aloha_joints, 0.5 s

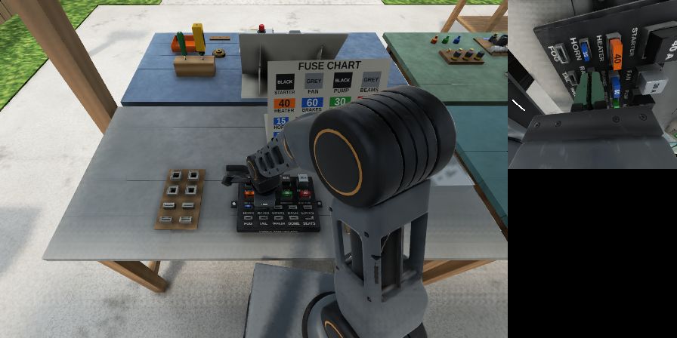R joints -34 22 128 0 30 -64, 354 197 67, 1 0 -100, 99 14 1, 4. Torso joints 534. Base. Head 8 54. Camera 13 177 703, 58 8 -81, 14 -99 0
[-0.592, 0.378, 2.227, -0.007, 0.529, -1.113, 0.04, 0.534, 0.000, 0.000, 0.000, 0.139, 0.939]

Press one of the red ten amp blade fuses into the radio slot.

[-0.594, 0.454, 2.221, -0.008, 0.461, -1.110, 0.00, 0.534, 0.000, 0.000, 0.000, 0.137, 0.939]
